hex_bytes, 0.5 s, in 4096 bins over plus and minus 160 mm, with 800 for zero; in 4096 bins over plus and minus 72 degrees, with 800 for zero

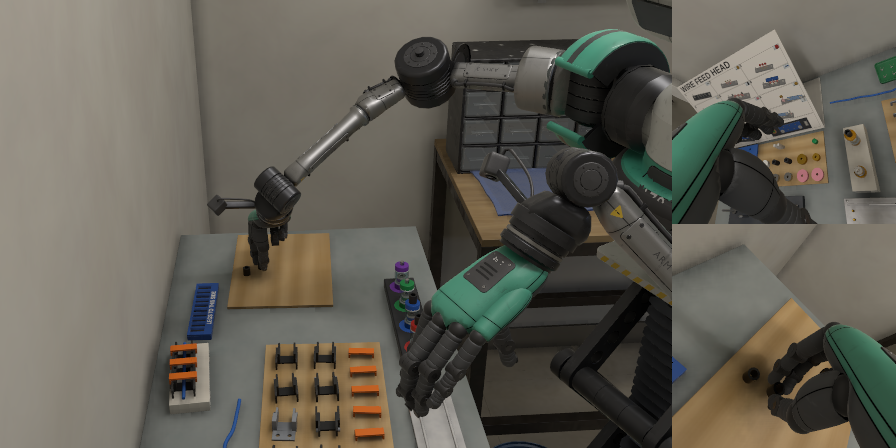R -143 791 1357, -1 100 0, -25 0 97, 6, tips 14 35 124, 24 57 126, 7 55 125, -10 40 63, -22 40 56. L 119 506 649, 0 100 0, 90 0 44, 96, tips 15 12 123, 21 -106 124, 4 -106 125, -13 -107 122, -28 -104 102. Base. Camera 827, 0 47 89, 100 0 0

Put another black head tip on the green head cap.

5A36024A77EF802850FFF80D8187F57F87E87F77F87EF7F980180E7E180280D7E4800800800800800800000800800800800800800800800800800800800800800800800800800
